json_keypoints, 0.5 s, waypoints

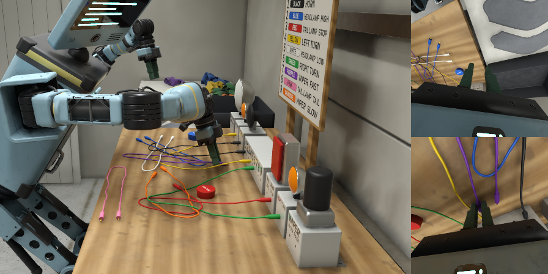R 595 -155 33, 32 -10 -94, 34 94 1, 10. L 369 392 217, 22 -14 -97, 51 86 -1, 26. Base. Camera 454 -1464 519, 7 95 -30, 100 -7 3
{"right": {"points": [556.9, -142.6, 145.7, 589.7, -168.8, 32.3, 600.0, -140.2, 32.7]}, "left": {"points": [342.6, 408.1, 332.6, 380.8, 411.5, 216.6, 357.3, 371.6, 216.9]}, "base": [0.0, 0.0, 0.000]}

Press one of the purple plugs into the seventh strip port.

{"right": {"points": [556.3, -142.2, 191.8, 590.6, -163.7, 78.4, 597.5, -144.8, 78.7]}, "left": {"points": [342.2, 408.1, 332.8, 380.5, 411.6, 216.8, 356.9, 371.6, 217.1]}, "base": [-0.1, 0.0, 0.000]}
